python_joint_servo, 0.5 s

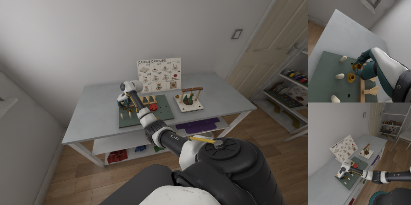R joints 42 4 69 30 -83 -45, 620 -186 87, 0 0 -100, 69 72 0, 13, tips 15 32 124, 24 61 125, 6 60 125, -10 40 61, -21 40 55. Torso joints 361. Base. Head -36 45. Camera 73 -50 683, 56 -42 -72, -59 -81 2
arm.servo_j([0.726, 0.069, 1.209, 0.517, -1.448, -0.783])
arm.gripper.move(0.013)
arm.move_thumb(0.015, 0.032, 0.124)
arm.move_index(0.024, 0.061, 0.125)
arm.move_middle(0.006, 0.060, 0.125)
arm.move_ring(-0.010, 0.040, 0.061)
arm.move_little(-0.021, 0.040, 0.055)
torso.move(0.361)
base.move(0.000, 0.000, 0.000)
head.move(-0.626, 0.779)

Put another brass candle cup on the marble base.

arm.servo_j([0.434, 0.271, 1.711, 0.381, -1.469, -0.137])
arm.gripper.move(0.000)
arm.move_thumb(0.015, 0.044, 0.120)
arm.move_index(0.023, 0.055, 0.123)
arm.move_middle(0.006, 0.055, 0.123)
arm.move_ring(-0.010, 0.041, 0.058)
arm.move_little(-0.021, 0.040, 0.052)
